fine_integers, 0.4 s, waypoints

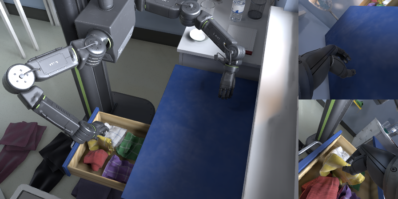R 130 -402 116, 0 0 -100, 2 100 0, 0, tips 12 26 105, 15 38 104, 5 39 105, -11 38 102, -23 74 92. L 610 -36 168, 0 5 -100, 2 100 5, 30, tips 13 -18 104, 18 -60 105, 3 -60 105, -11 -61 102, -23 -62 92. Base. Camera 606 -992 1217, -23 60 -77, 95 32 -3
12982,-40199,11557,-304,-31396,-62,0,1167,2641,10473,1486,3805,10383,492,3875,10510,-1064,3847,10249,-2274,7373,9202,60965,-3571,16837,-251,-31395,-798,2957,1280,-1800,10450,1754,-6026,10522,322,-6009,10493,-1051,-6079,10186,-2336,-6219,9156,0,0,0

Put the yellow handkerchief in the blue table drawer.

12953,-33400,5780,-302,-31428,-149,0,1510,5099,9510,1656,2946,9955,432,3277,10205,-1062,3922,10245,-2347,7352,9181,60974,-3567,16840,-253,-31391,-795,2950,1297,-1772,10489,1758,-6051,10574,344,-6084,10529,-1037,-6111,10180,-2315,-6180,9138,-16,-7,-2
